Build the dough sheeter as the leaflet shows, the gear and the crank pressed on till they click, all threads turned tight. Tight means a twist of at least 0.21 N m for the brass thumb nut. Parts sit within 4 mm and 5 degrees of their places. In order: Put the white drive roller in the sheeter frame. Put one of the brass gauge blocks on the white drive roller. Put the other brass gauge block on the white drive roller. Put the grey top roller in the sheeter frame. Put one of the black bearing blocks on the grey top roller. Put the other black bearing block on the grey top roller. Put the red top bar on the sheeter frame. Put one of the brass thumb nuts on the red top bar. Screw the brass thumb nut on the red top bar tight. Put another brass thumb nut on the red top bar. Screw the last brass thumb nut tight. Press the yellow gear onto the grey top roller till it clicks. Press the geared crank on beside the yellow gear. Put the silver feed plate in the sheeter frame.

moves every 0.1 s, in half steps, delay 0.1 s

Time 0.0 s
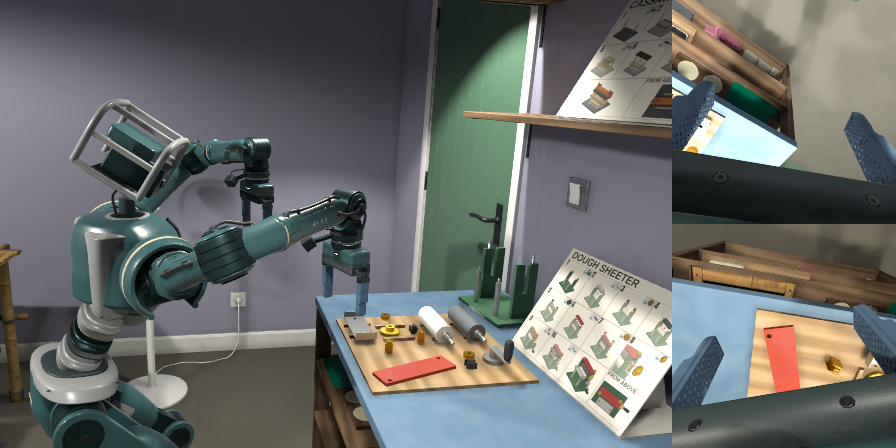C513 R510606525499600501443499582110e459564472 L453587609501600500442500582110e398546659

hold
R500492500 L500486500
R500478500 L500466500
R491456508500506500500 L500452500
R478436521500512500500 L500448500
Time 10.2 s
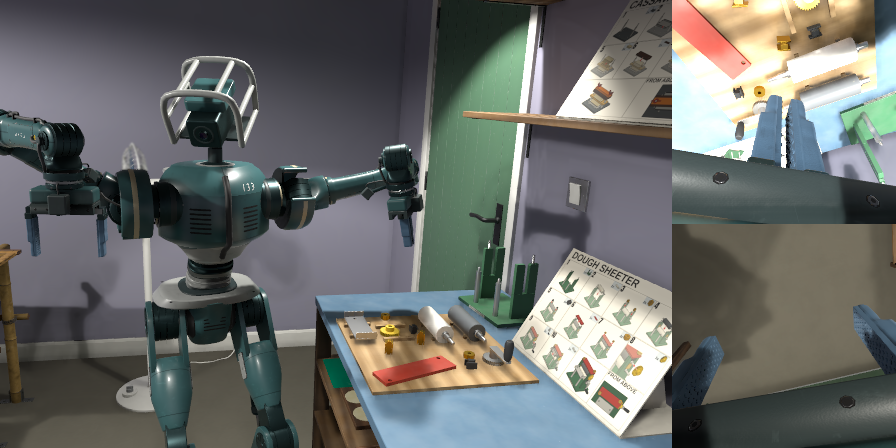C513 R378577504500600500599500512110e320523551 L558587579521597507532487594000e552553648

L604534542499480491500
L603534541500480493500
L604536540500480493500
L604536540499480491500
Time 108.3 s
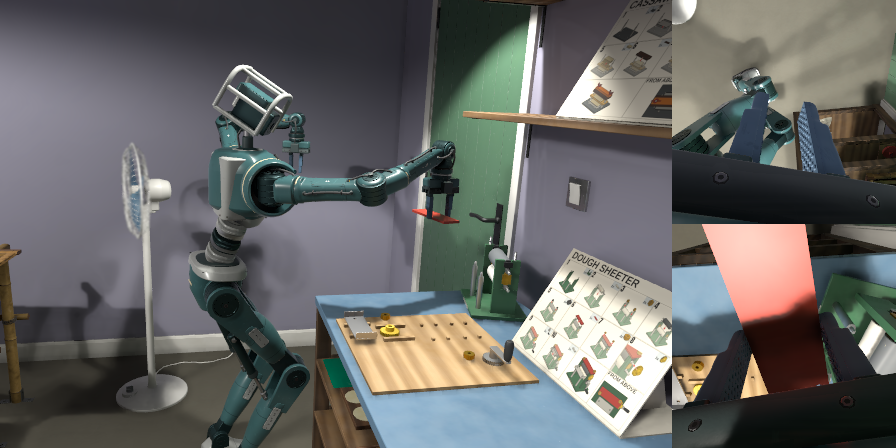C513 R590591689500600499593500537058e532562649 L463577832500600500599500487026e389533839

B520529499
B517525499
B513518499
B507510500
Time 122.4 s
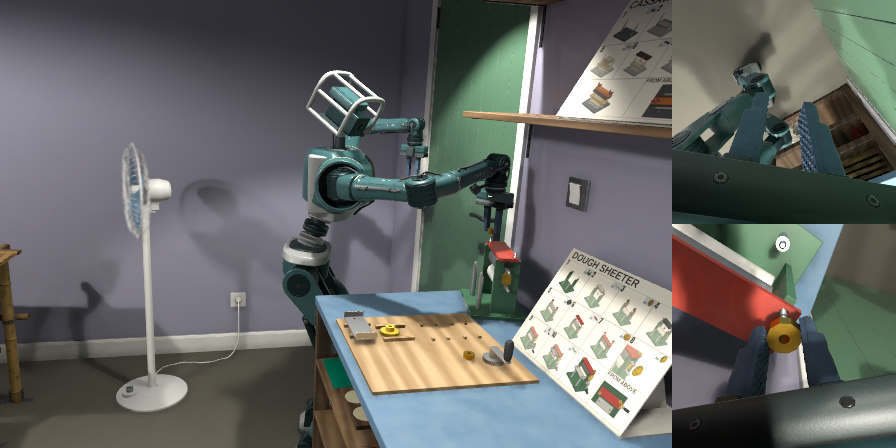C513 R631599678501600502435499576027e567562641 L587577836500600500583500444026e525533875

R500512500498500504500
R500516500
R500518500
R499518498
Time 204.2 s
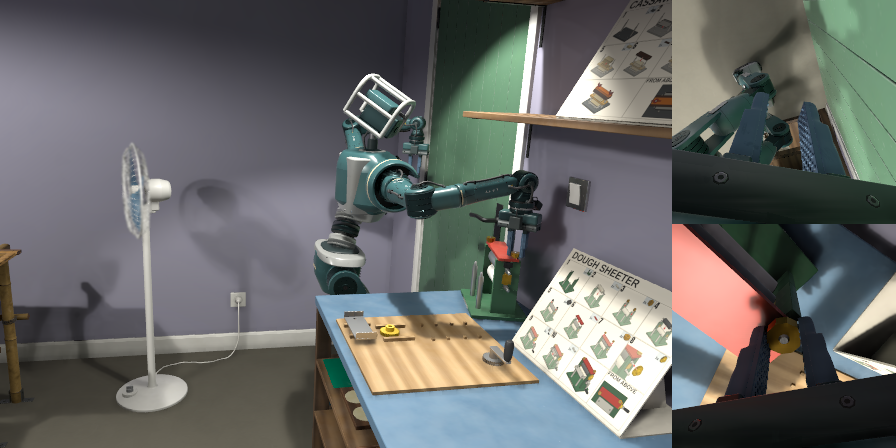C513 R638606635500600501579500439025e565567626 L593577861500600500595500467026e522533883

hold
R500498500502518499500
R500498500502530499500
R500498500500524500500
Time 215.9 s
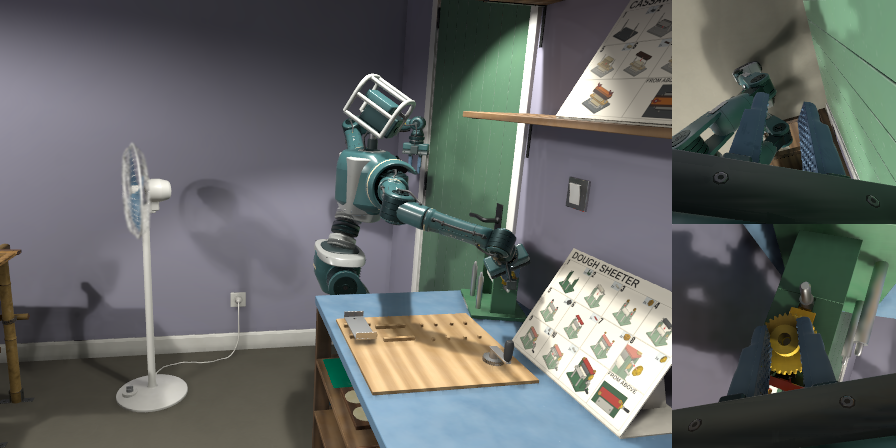C513 R633618625540561568413548508023e548572626 L593577861500600500595500467026e522533883

hold
hold
R500500504
R502500511
R503502515
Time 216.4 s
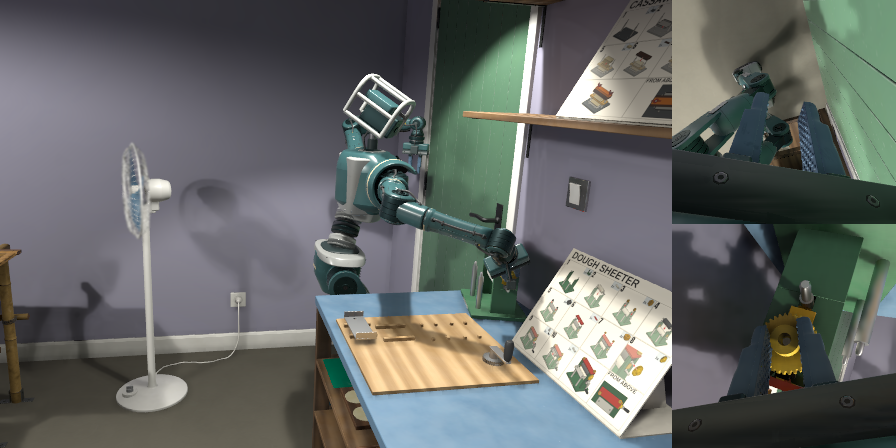C513 R634618626540561568413548508023e547572626 L593577861500600500595500467026e522533883

R503502519
R504504517
R505504518
hold
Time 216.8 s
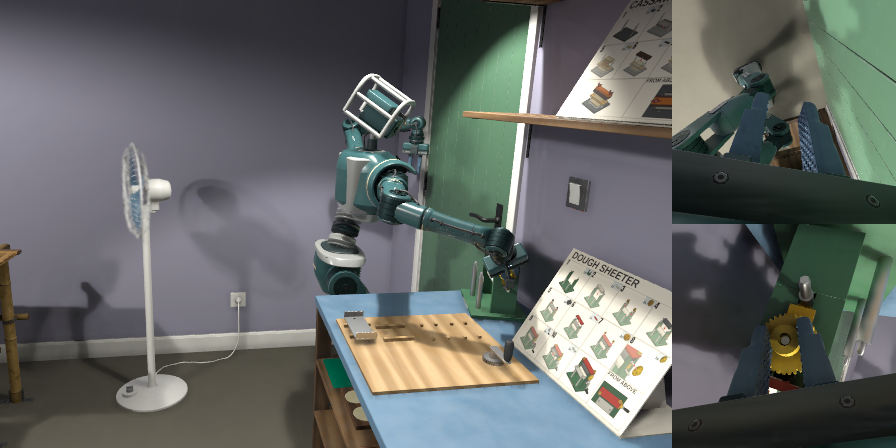C513 R634618627541561568413549509023e546571626 L593577861500600500595500467026e522533883

hold
R505504518
R505504523
R507504526
R508504528
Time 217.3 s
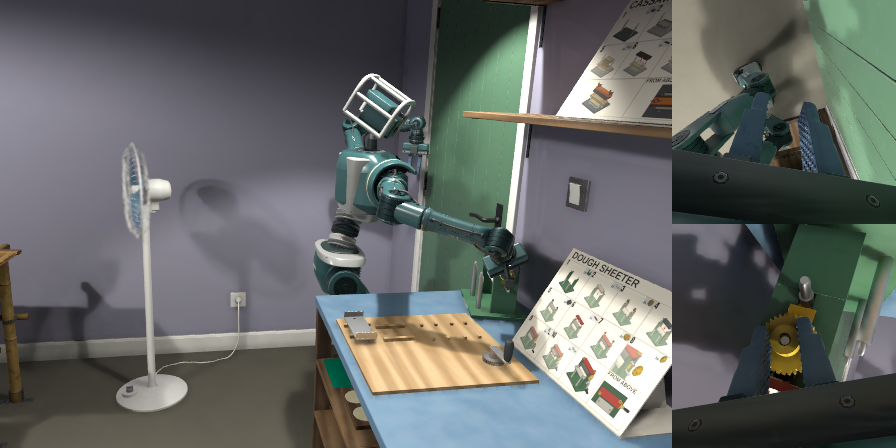C513 R634618628541561567413549509023e546571626 L593577861500600500595500467026e522533883

R510506530
R508506531
hold
hold
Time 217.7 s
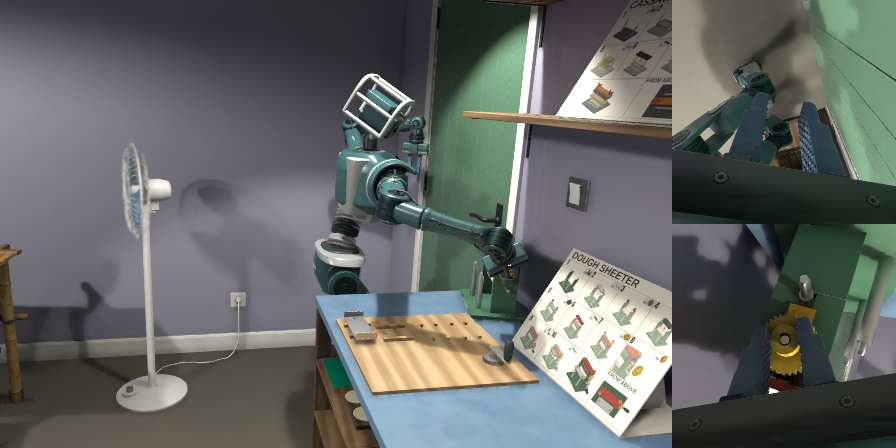C513 R634618628542562567413549509023e545571626 L592577861500600500595500467026e522533883

R508504528
R506504524
R506504517
R504502509
R503502501
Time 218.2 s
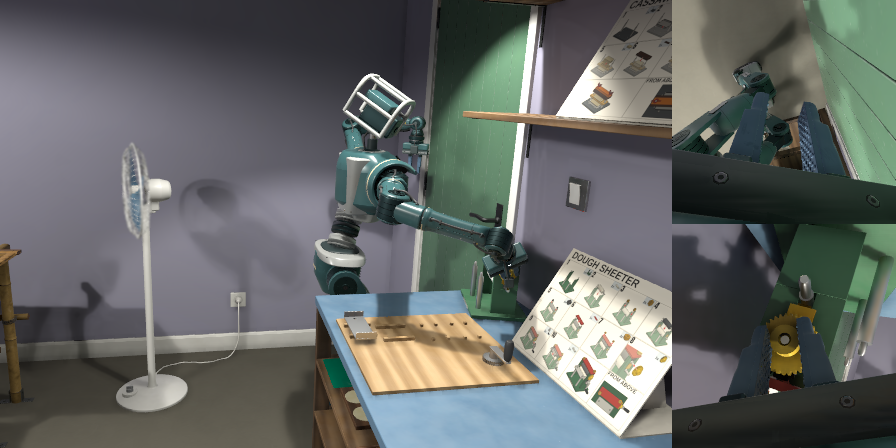C513 R634618628541562567413549509023e546571626 L592577861500600500595500467026e522533883

R501500494
R501500490
R501500490
R501500490
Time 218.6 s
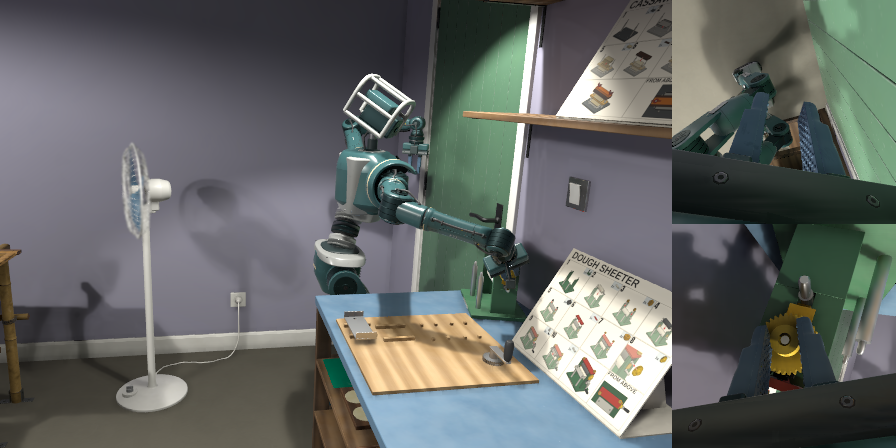C513 R634618627540561569413548508023e547572626 L593577862500600500595500467026e522533883

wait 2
R501500494
R503500501498500501511
R501500502
R501500502500500500500
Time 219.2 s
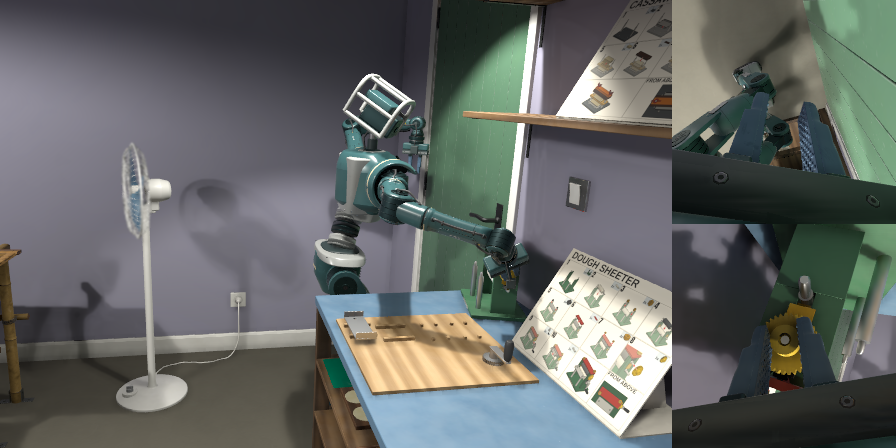C513 R634618627539561569413548507030e547571625 L593577861500600500595500467026e522533883

hold
R499500498
R495494492
R489488483497500499500
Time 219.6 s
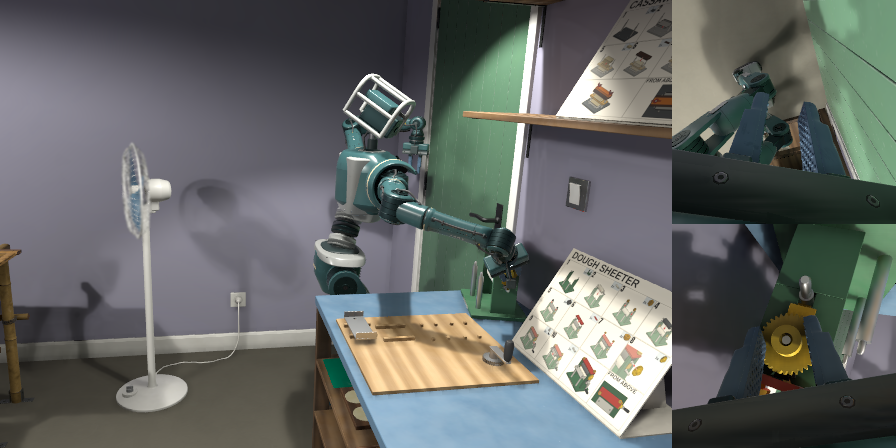C513 R634618627539561569413548508034e547571626 L593577861500600500595500467026e522533883

R481486467488502500500
R475492457478504502500
R473504455470504505500
R477516460464506507500
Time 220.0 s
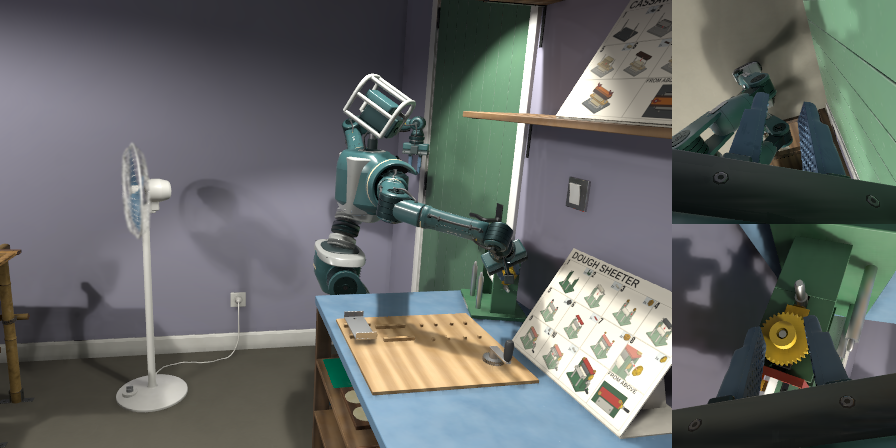C513 R629616620540569561412548504034e543570626 L593577861500600500595500467026e522533883

R479522464461506506500
R477522465460506504504
R478522466460504504500
R480522465461504506500
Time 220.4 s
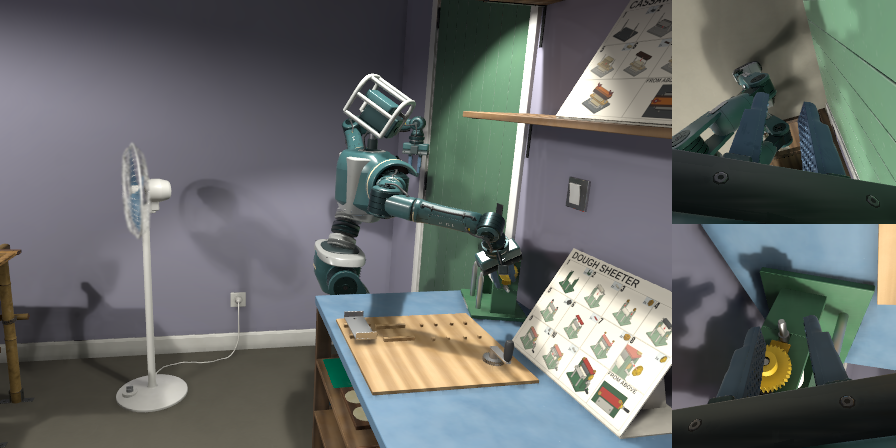C513 R625620612539584537410544495038e537567627 L593577861500600500595500467026e522533883

R479520464461506506500
R479520464461506506500
R477518465461506506500
R479518464461506506500
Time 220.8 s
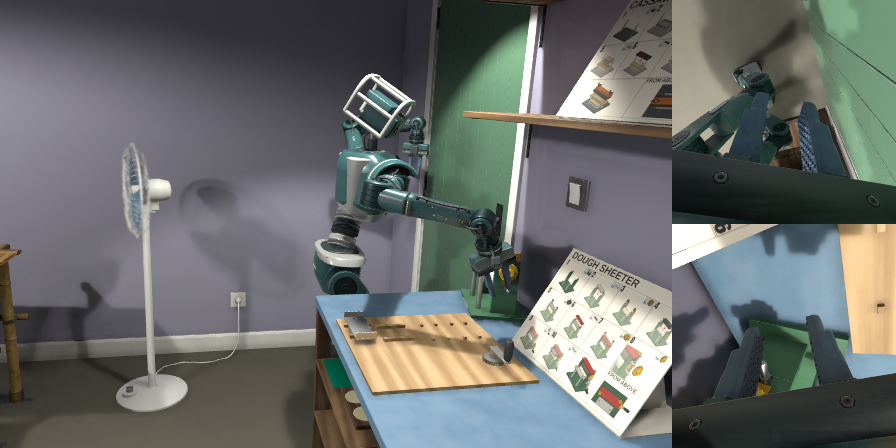C513 R620625605536593510408537487038e532562629 L593577861500600500595500467026e522533883

R479518464460504504500
R477518465460504504500
R477516465461506506500
R477516465461506506500
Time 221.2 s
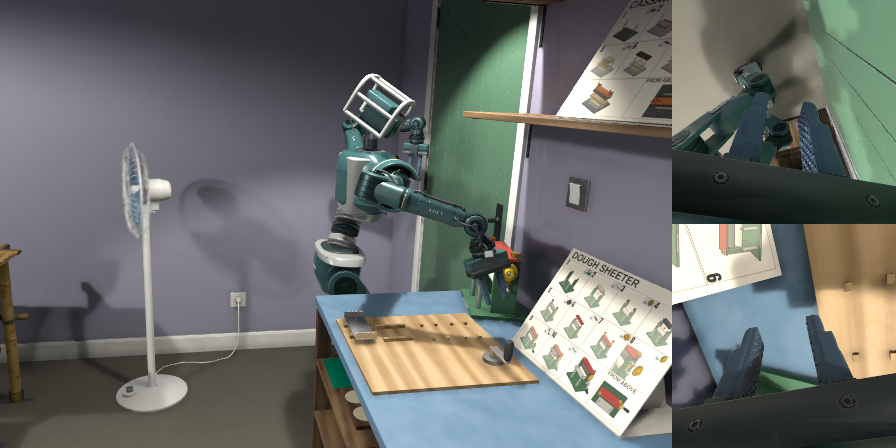C513 R616629597532593482406529481038e530557630 L593577861500600500595500467026e522533883

R477516465461506506500e499486503
R477514465461506506500e503494501
R479512464461506506500e506498498
R480512465460504504500e508502497
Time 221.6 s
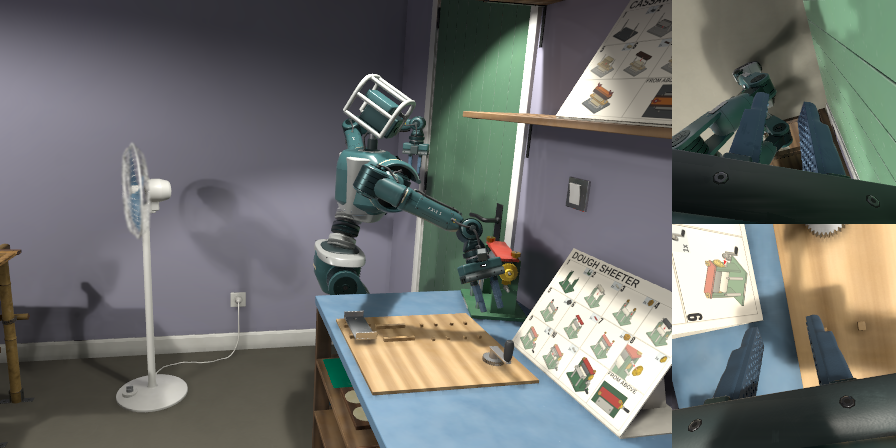C513 R611632590526585455404518479038e530554631 L593577861500600500595500467026e522533883

R478512466460504504500e511508495
R478512466461506506500e510514493
R478510466461506506500
R480512465461506506500
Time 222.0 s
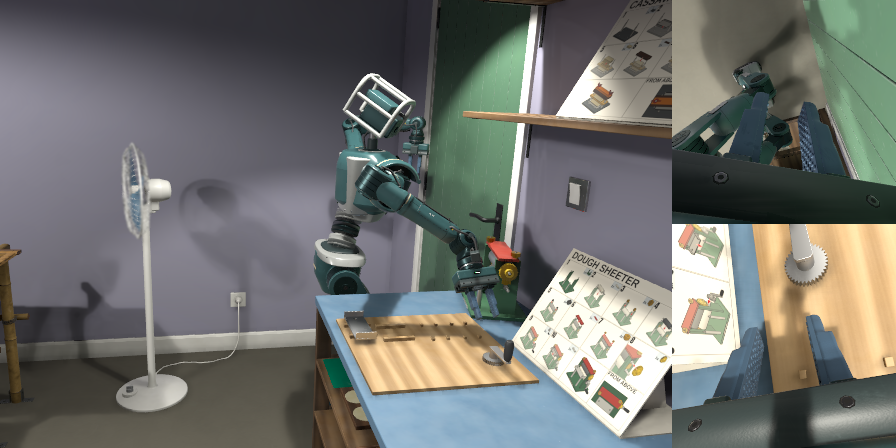C513 R606635583521570432403508479038e532557629 L593577861500600500595500467026e522533883

R483516459463504505500
R490520454469502503500
R496520460482502502500
R500516471
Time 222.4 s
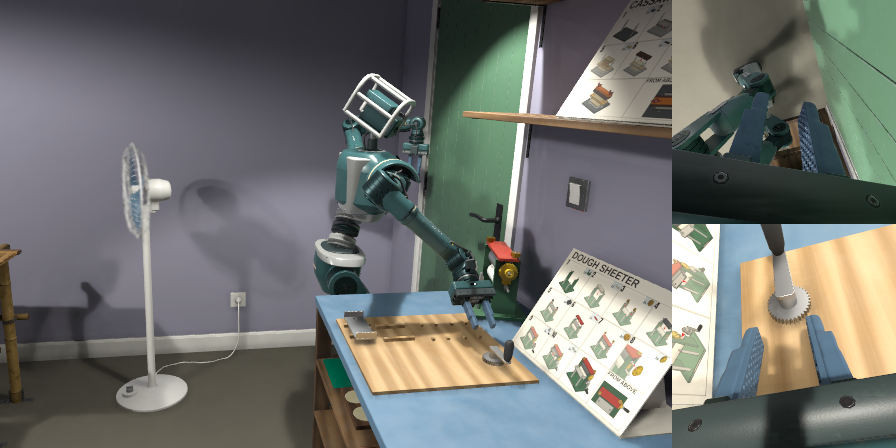C513 R603638574517552416402500481038e539560627 L593577861500600500595500467026e522533883

R503508486
R502502496
hold
hold
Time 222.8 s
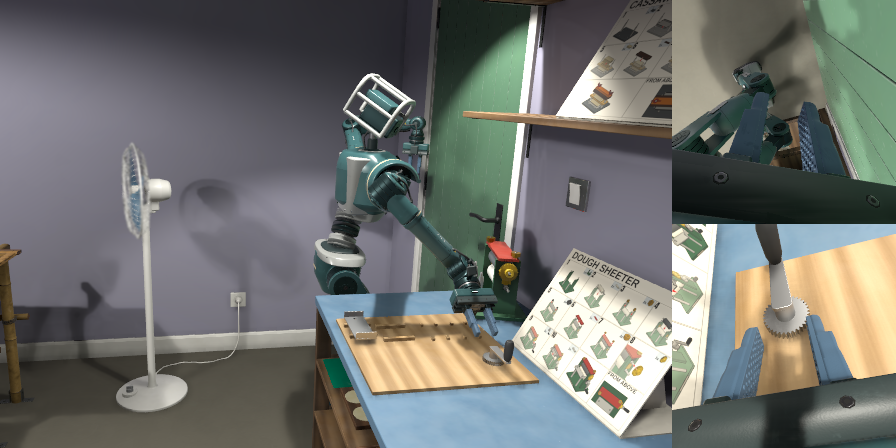C513 R604640571516552416402500481038e540561627 L593577861500600500595500467026e522533883

R501506490
R504512481
R507522467e518516495
R509530456500498500500
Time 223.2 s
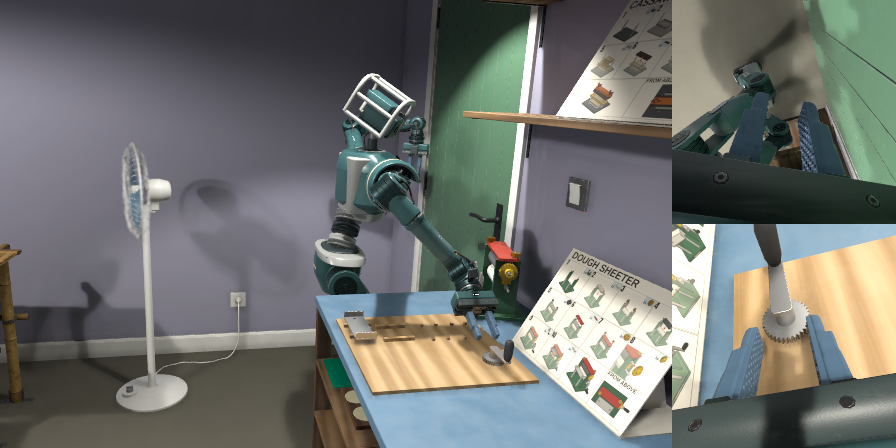C513 R604642567516552416402500481038e542562626 L593577861500600500595500467026e522533883

R510530453
R509524463
R505514475
R502508484
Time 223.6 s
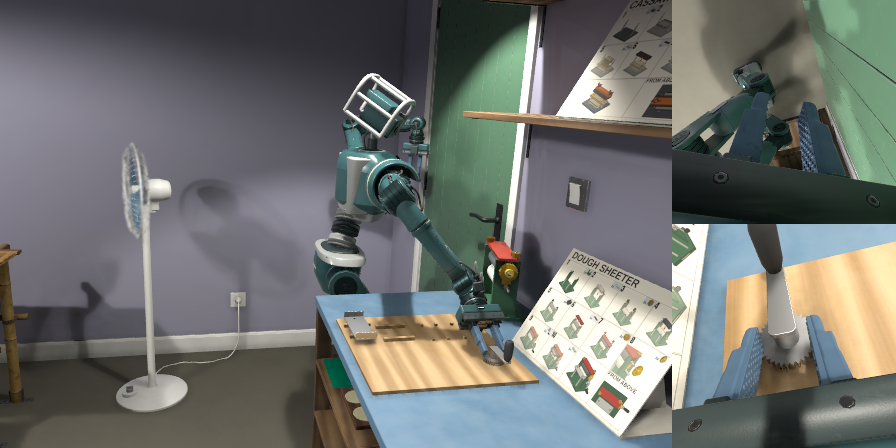C513 R606647559517552416402500480038e549565626 L593577861500600500595500467026e522533883

hold
hold
hold
R500502500500500500471
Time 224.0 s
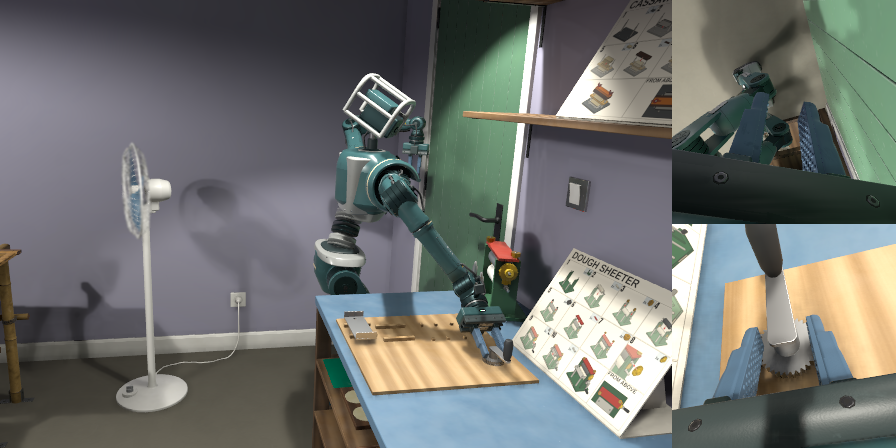C513 R606648558517552416402500480038e549565625 L593577861500600500595500467026e522533883

hold
hold
hold
hold
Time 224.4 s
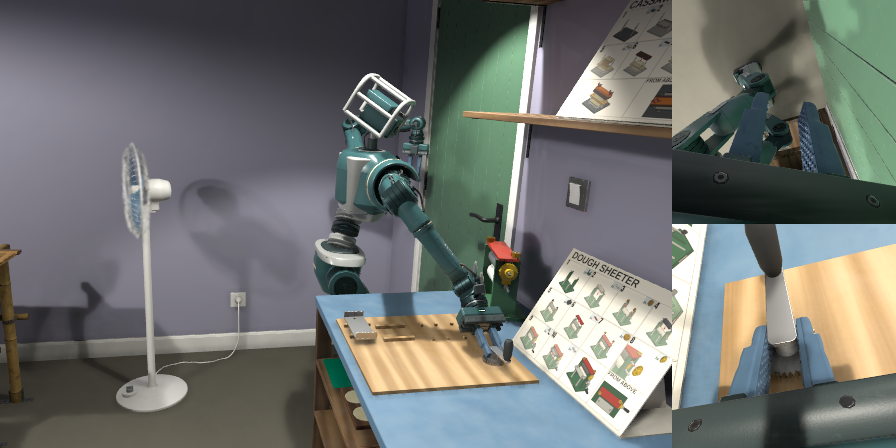C513 R606648558517551416402500480022e549565625 L593577861500600500595500467026e522533883

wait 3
R500484500
R501462502
R504436509507502500500
R508426523517504501500e453472509
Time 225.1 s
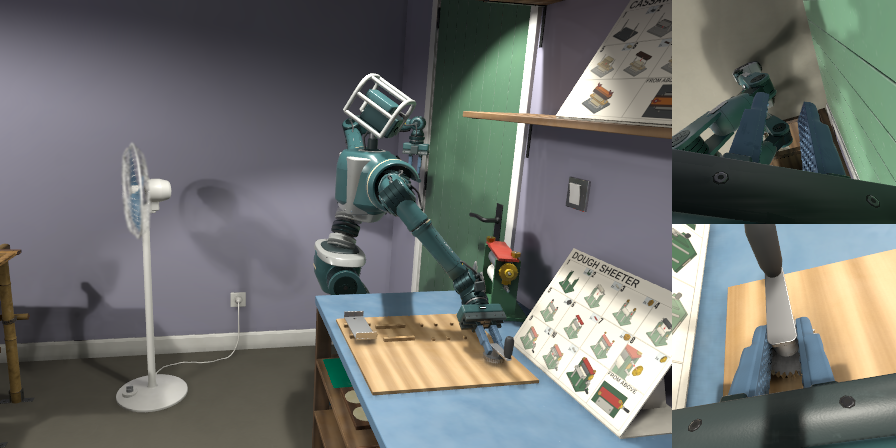C513 R606643558517553417402500481022e545562626 L593577861500600500595500467026e522533883

R514444536529506500500e467478507
R516470542536506500500e480484506
R519492547539506501500e497490502
R517498548538506504500e504498500
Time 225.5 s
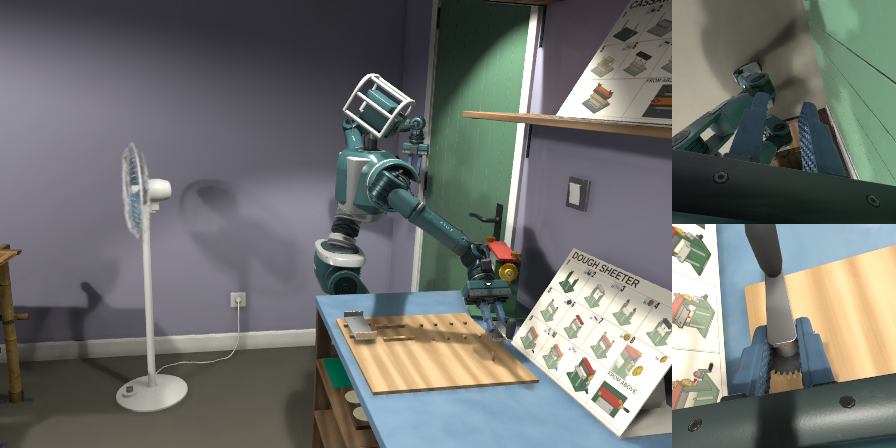C513 R609633566513570430401503485022e540559627 L593577861500600500595500467026e522533883

R518498550538504504500
R518498550539506501500
R519498552539506501500
R518498550539506501500
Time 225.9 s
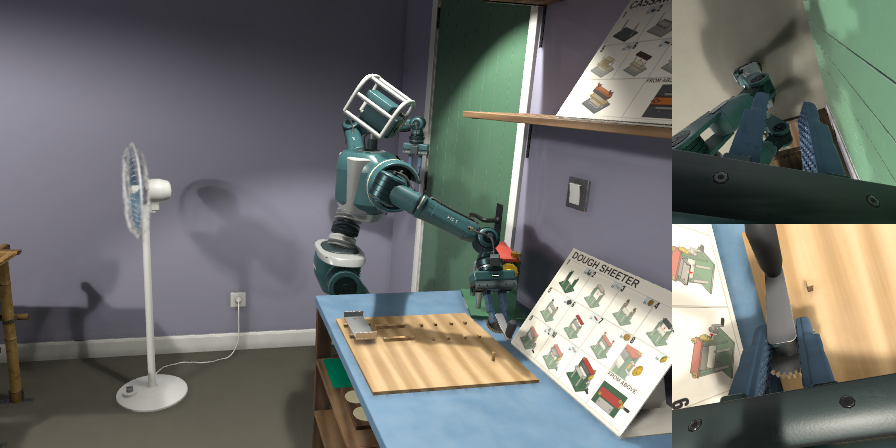C513 R613633577510587452401505490022e542559627 L593577861500600500595500467026e522533883

R518498550539506501500
R518498550539506501500
R519496552540506503500
R518494553538506504500
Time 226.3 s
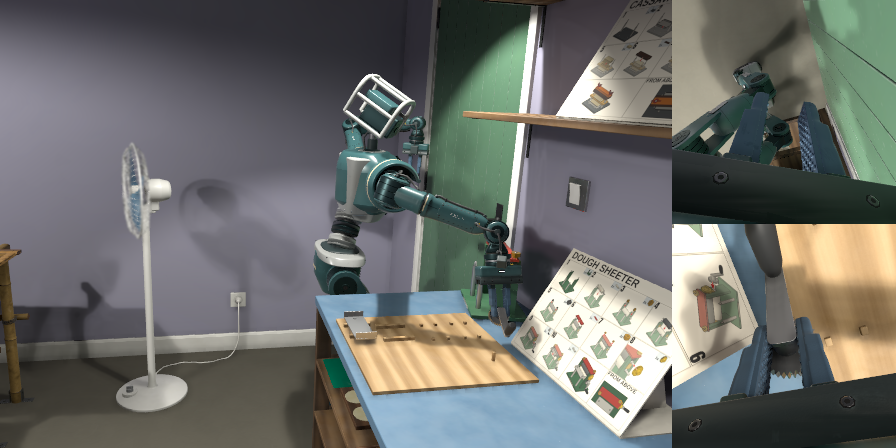C513 R617633588507598479400506495022e546561626 L593577861500600500595500467026e522533883

R519494552537506502500
R519494552539506501500
R518494550540506503500
R519492552540506503500
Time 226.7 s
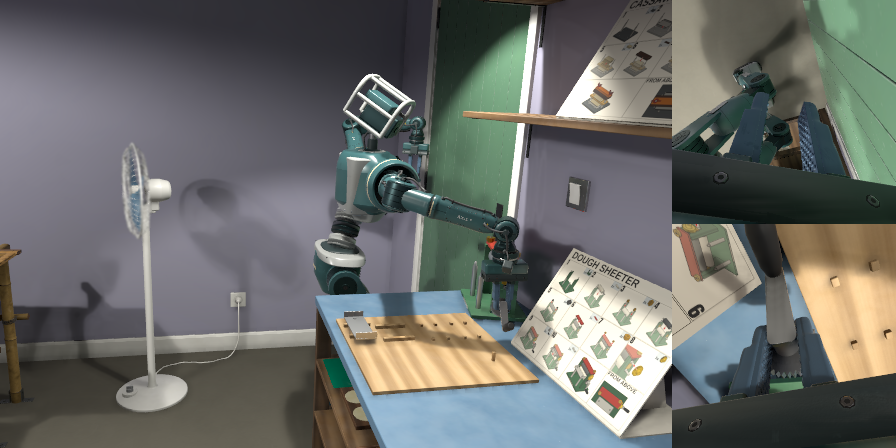C513 R621632599505600508400505501022e551564625 L593577861500600500595500467026e522533883

R518492553537506502500
R518492553537506502500
R524492551537506502500
R530494550537506502500
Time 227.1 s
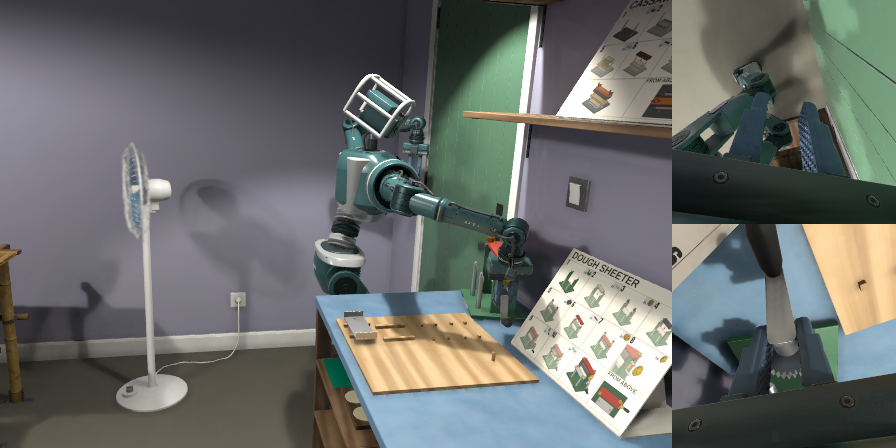C513 R625630610504594535400502506022e558566625 L593577861500600500595500467026e522533883

R534500538525504503500
R533506522512502500500
R523504509
R508502502500500500500
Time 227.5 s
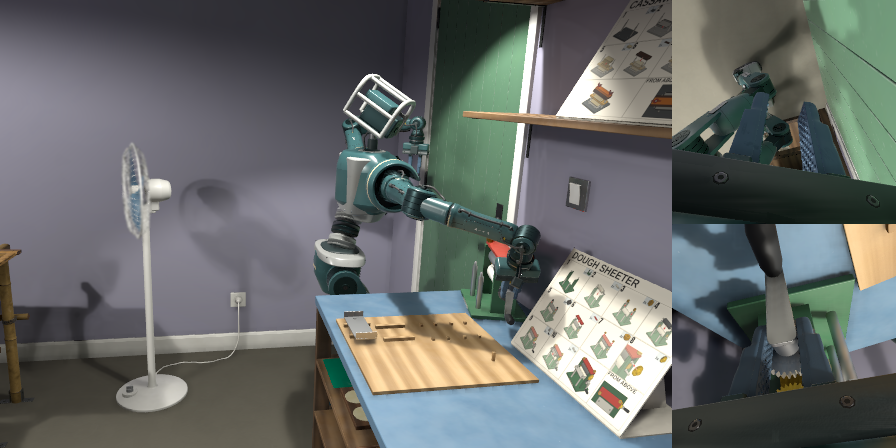C513 R632630617505587549400501508022e565568626 L593577861500600500595500467026e522533883

hold
hold
R500500504502500499500
R499502510504500500500
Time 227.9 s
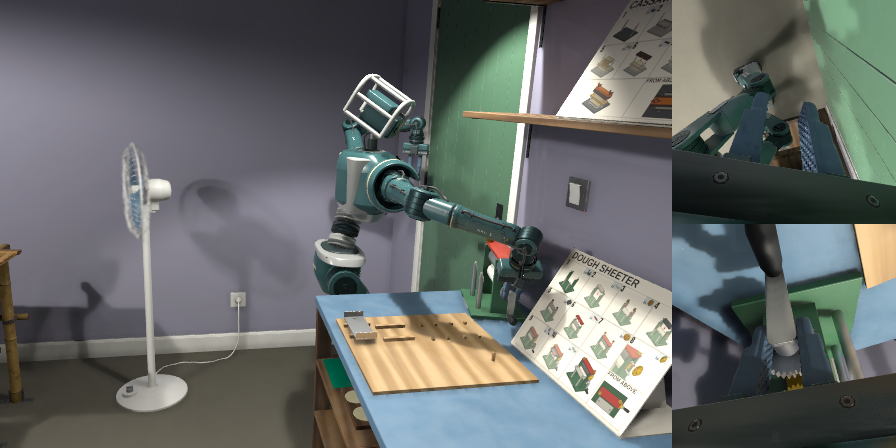C513 R632630618505587550400501508022e565568626 L593577861500600500595500467026e522533883

R500502514504498500500
R501502516504498500500
R500500519
R500498519
